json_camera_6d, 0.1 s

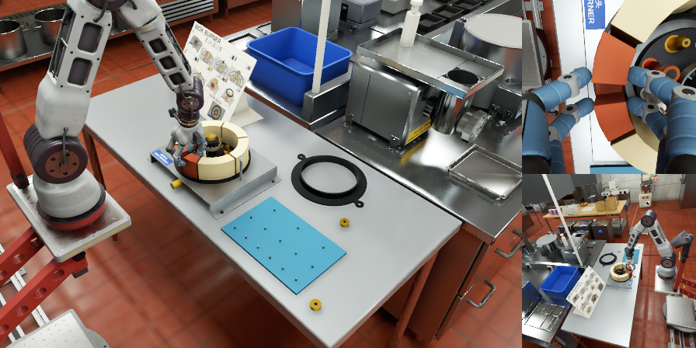R -236 -57 1440, -17 64 75, 73 -43 53, 34, tips 19 -25 146, 18 26 146, -18 27 146, -18 -24 146. Base. Camera 1012, 3 -76 -65
{"arm": {"position": [-0.236, -0.057, 1.440], "rotation": [-0.665, -0.634, 0.395, 0.728, -0.432, 0.532], "gripper": 0.034, "thumb": [0.019, -0.025, 0.146], "index": [0.018, 0.026, 0.146], "middle": [-0.018, 0.027, 0.146], "ring": [-0.018, -0.024, 0.146]}, "base": [0.000, 0.000, 0.000]}

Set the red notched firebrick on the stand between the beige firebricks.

{"arm": {"position": [-0.236, -0.063, 1.435], "rotation": [-0.664, -0.635, 0.395, 0.729, -0.431, 0.532], "gripper": 0.036, "thumb": [0.019, -0.024, 0.145], "index": [0.018, 0.027, 0.146], "middle": [-0.018, 0.027, 0.146], "ring": [-0.018, -0.024, 0.145]}, "base": [0.000, 0.000, 0.000]}
